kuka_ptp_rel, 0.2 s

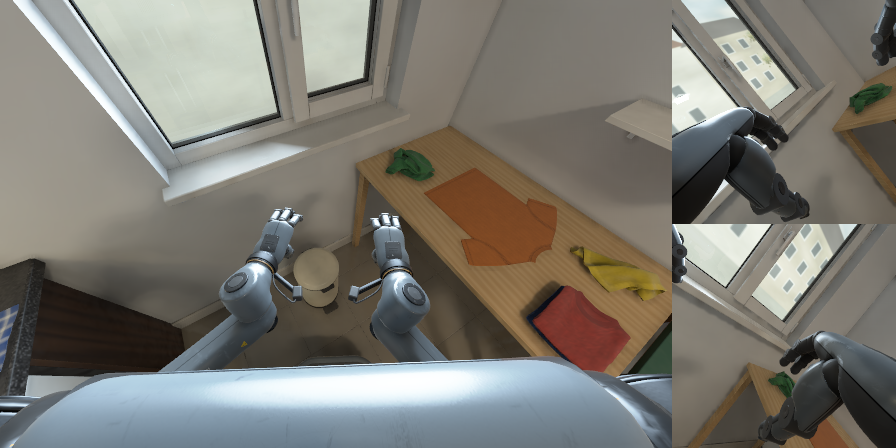R joints -27 24 -40 127 -62 -45 70, 433 -122 1001, 57 -2 -82, 82 -5 57, 75, tips 17 1 124, 28 92 125, 6 93 125, -17 93 121. L joints -16 40 -42 128 -48 -38 71, 453 101 1004, 57 -12 -82, -80 18 -58, 75, tips 16 -1 124, 28 -92 125, 6 -92 125, -17 -93 121. Torso joints 777. Base. Head -2 55. Camera 125 -2 1521, 57 -2 -82, -3 -100 0

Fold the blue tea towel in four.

R: PTP_REL {A1 0.68, A2 -0.27, A3 0.12, A4 -0.49, A5 0.77, A6 -0.15, A7 -0.47}
R: GRIP(74.9)
L: PTP_REL {A1 0.68, A2 -0.09, A3 0.00, A4 -0.53, A5 0.76, A6 -0.06, A7 -0.20}
L: GRIP(75.2)
SET_base({forward 1.2, left 0.0, turn_left 0.46})
